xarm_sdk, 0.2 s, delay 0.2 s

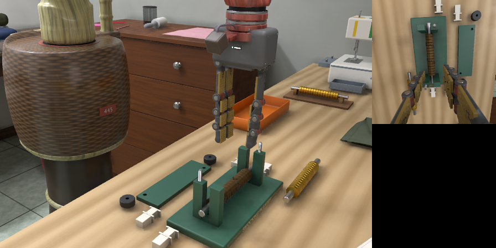R 744 -124 131, -1 0 -100, -100 -8 1, 40. Camera 1055 -620 383, -61 70 -38, 75 66 1
arm.set_servo_cartesian([744.0, -123.5, 131.4, 179.5, 0.2, -85.3])
arm.set_gripper_position(257)

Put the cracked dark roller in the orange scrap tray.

arm.set_servo_cartesian([756.7, -153.6, 113.0, 179.7, -0.2, -85.3])
